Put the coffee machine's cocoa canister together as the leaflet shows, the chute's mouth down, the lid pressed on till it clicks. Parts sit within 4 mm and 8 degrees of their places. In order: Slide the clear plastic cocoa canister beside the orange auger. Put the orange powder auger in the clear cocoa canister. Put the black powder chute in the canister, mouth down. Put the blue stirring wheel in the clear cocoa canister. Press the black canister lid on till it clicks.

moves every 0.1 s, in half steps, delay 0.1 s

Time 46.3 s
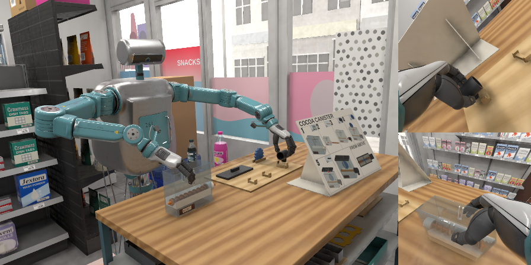C512 R481595508540583539570500428058t515511624i521584625m504584625e373541506 L590606602507599493431510571034t516477624i520428625m503429625e535548686

L421488435507500494500
L416490434505500495500
L416490434505500495500
L416490434507500494500e498494439
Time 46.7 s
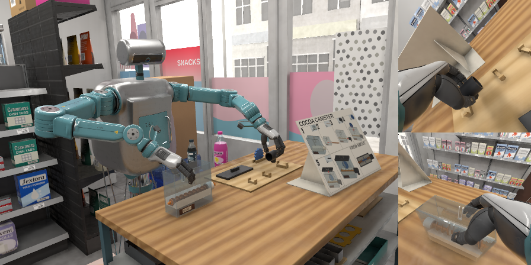C512 R481595508540583539570500428058t515511624i521584625m504584625e373541506 L574603589512599497431510572034t515477624i521429625m504429625e535548679

L416490434507500494500
L416494434507500494500
L416502434507500494500
L416508434507500494500e477504419
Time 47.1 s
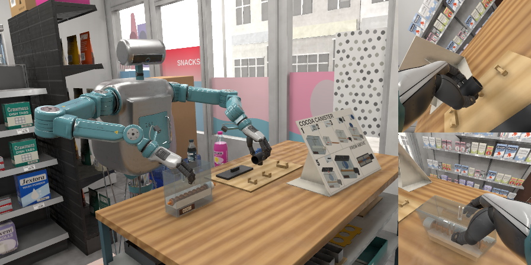C512 R481595508540583539570500428058t515511624i521584625m504584625e373541506 L556601575516599502431510572034t515477624i521429625m504429625e534547665

L418512433505500495500e470506417
L418514433504500493500e463508414
L416516434507502494500e455512414
L418514433507502494500e449510414
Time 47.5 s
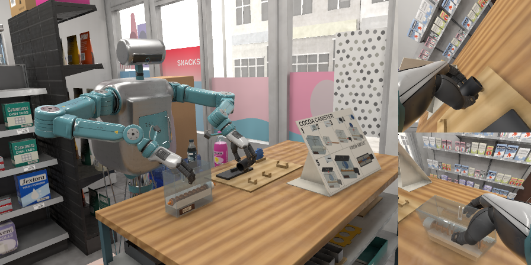C512 R481595508540583539570500428058t515511624i521584625m504584625e373541506 L536604559521597507432510572034t515477624i521429625m504429625e525550642

L419516435504500493500
L424514438504500493500e433526425
L431512444505500495500
L447512457
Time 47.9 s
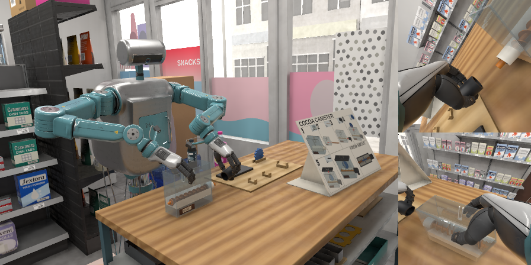C512 R481595508540583539570500428058t515511624i521584625m504584625e373541506 L519607545526596511432509573034t515477624i521429625m504429625e511554626

L466510471
L484506485
L495502495
hold
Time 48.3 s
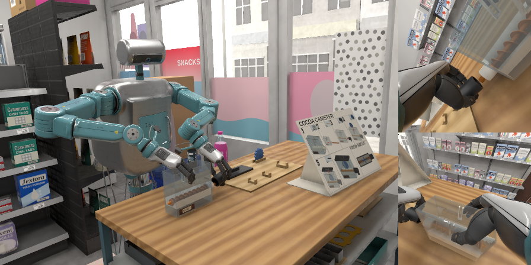C512 R481595508540583539570500428058t515511624i521584625m504584625e373541506 L513609540526596512432509573034t515477624i521429625m504429625e506555622

L500500500
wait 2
L498500499500502498500
L495502495501506494500
L492502492503510493500
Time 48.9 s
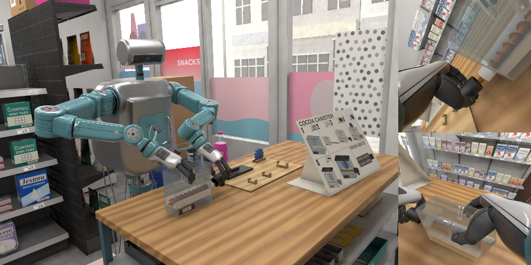C512 R481595508540583539570500428058t515511624i521584625m504584625e373541506 L513609539528595512433510574034t515477624i521429625m504429625e506555622

L491500490503508495500e489510496
L491498490e486514495
L492500492t501470491m500512496
L492500494
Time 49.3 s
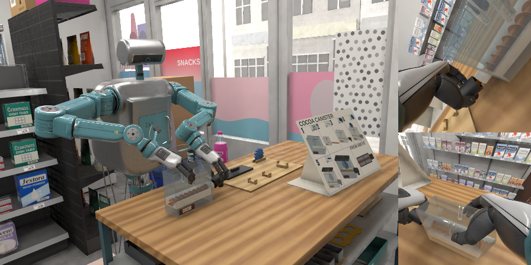C512 R481595508540583539570500428058t515511624i521584625m504584625e373541506 L511609537531594512437511577034t515477624i521429625m504429625e504556621

L492502494
L495504495
L497508497
L498508499
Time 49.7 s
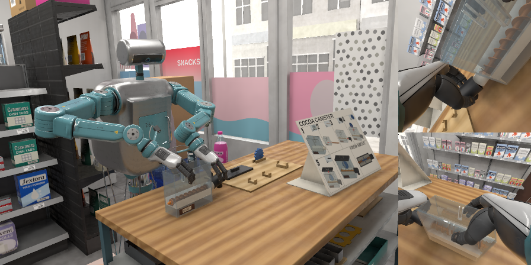C512 R481595508540583539570500428058t515511624i521584625m504584625e373541506 L510609536531594512437511577034t514478624i521429625m504429625e502557619

L498506499498500500500
L498506499493500506500
L498506499488500511500
L500506500487500513500
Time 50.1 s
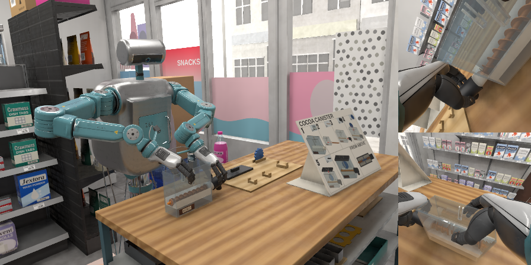C512 R481595508540583539570500428058t515511624i521584625m504584625e373541506 L509611536527596507436512576034t514478624i521429625m504429625e503558621

L500504500485500516500
L498504499485500516500
L497504497485500516500e519504518
L495502495487500513500
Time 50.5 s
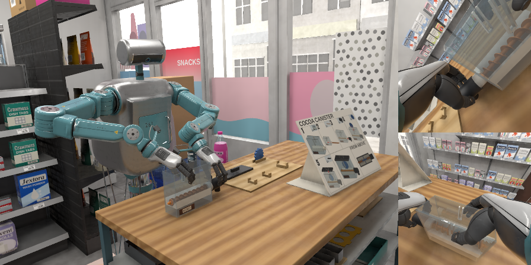C512 R481595508540583539570500428058t515511624i521584625m504584625e373541506 L508612535517598498435513575034t514478624i521429625m504429625e506560624

L495500495492500510500
L492500494495500505500t504470490i500518495
L492502492
L492500492
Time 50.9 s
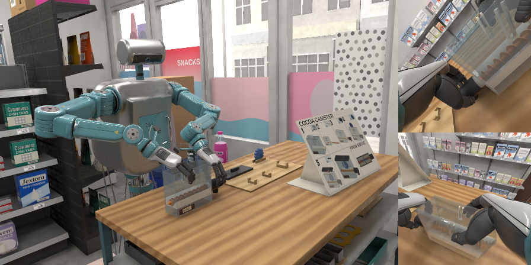C512 R481595508540583539570500428058t515511624i521584625m504584625e373541506 L507612533511599492434513574034t515478624i521429625m504429625e507561626

L492500492
L492500492
L490500494
L493500496
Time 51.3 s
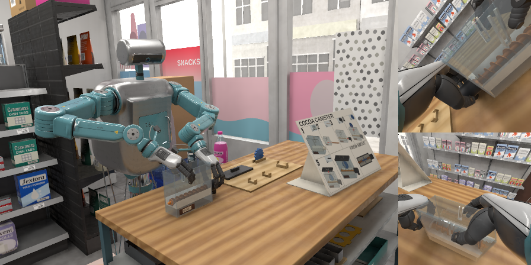C512 R481595508540583539570500428058t515511624i521584625m504584625e373541506 L505612532511599492434513574034t515478624i521429625m504429625e506561624

hold
L497500497500502500500
hold
L498498499
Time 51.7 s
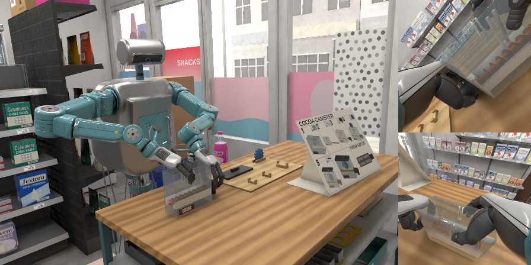C512 R481595508540583539570500428058t515511624i521584625m504584625e373541506 L505612531512599492434513574034t515477624i521429625m504429625e505561624

hold
L500500500
Rt502519497i500488499m500493499 Lt501483496i500511498m501507498
Rt500502500i500499500m500499500 Lt500498500i500501500m500501500
Rt500499500i500501500m500501500 Lt500501500i500499500m500499500
Rt500499500i500502500m500502500 Lt500501500i500499500m500499500
R500502502t500499500i500502500m500502500 Lt500501500i500498500m500498500
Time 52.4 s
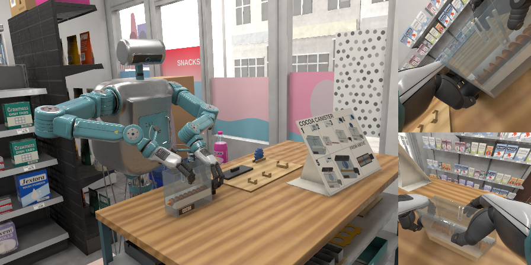C512 R481595508540583539570500428062t515509624i521585625m504586625e373541506 L505612531511599492435513574037t515480625i521427625m504428626e505561624

Rt501498500i500502500m500503500 L500500502t500502500i500498500m500497500
Rt501491500i500507500m500507500 Lt500508500i500492500m500492500
Rt500489500i500511500m500511500 Lt500508500i500491500
Rt500492500i500507500m500507500 Li500494500
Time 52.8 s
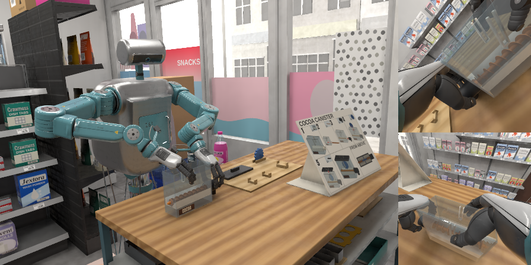C512 R481595508540583539570500428068t515506624i521589625m504589625e373541506 L505612531511599492435513574044t515482625i521424626m504424626e505561624

Rt500497500i500502500m500502500 Li500499500
Lt501500500
Rt500501500i500499500
R500490500 L502488500
R500470500 L503466503
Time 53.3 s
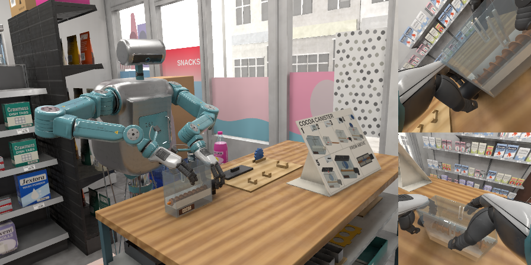C512 R481595508540583539570500428082t515498624i521595625m504596625e373541506 L505612532511599492435513574054t515488625i521419626m504419626e506561624

R502452501t500506500i500496500m500495500 L511452514500504500500t500505500i500495500m500495500
R506440509498500500500t500511500i500490500m500489500 L528454530502512500500t500510500i500490500m500489500e549474532
R516444523497500505500t500513500i500489500m500488500 L546466545502522501500t500513500i500488500m500487500e564476555
R531458546494500508500t500512500i500489500m500488500 L561482559504530501500e572486577
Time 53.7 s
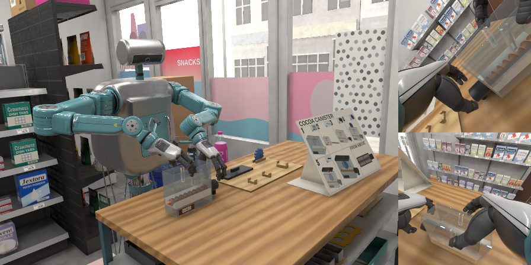C512 R482586509540583538570500428072t515504624i521590626m504590625e373539506 L508604535512599492438513577063t515492625i521414626m504414626e511557627

R545474567490500511500t500511500i500489500m500501500 L570492568504534501500e569490591
R551484574488500511500t500510500i500488500 L570496572504536501500e561488594
R551488576488500511500t500509500i500488500 L570496572505538503500i500499500e551484595
R550490579488500511500t500508500i500494500 L570496572505538503500e542484589
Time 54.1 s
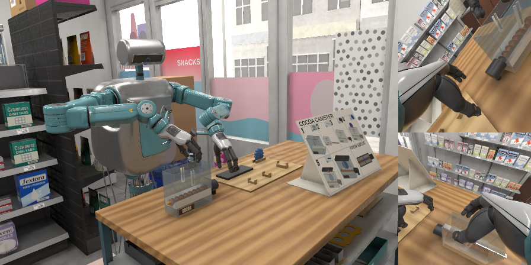C512 R490579521534588533569500428048t515518624i521576626m504585625e385538504 L521601548510599492458511590081t515501625i521406626m504405626e526554645

R551490578488500511500t500502500i500496500 L570496570502536501500e532482583
R551490578489500513500t500502500 L570496570502536501500
R551494576489500513500t500503499i500495499m500497500e612480523 L569496572504536501500
R551504576488500511500t500499500i500499500m500498500e610482531 L567496573504536501500
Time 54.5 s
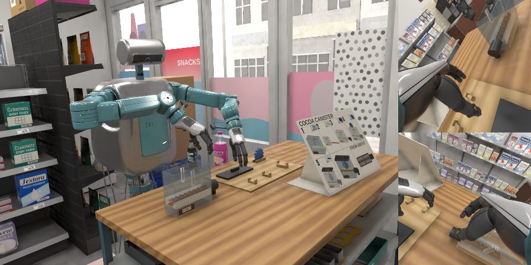C512 R500578538526593525569500428039t515524624i521568626m504587625e408536505 L536600564506600492484508598082t515502625i521405626m504405626e533551664

R549516575490500511500t500501500m500493500 L559496576504538501500
R546530573490500511500m500489500 L548496581504538501500
R545540569490500511500m500488500 L539496585504538501500
R543546568490500511500m500488500 L535496586504538501500
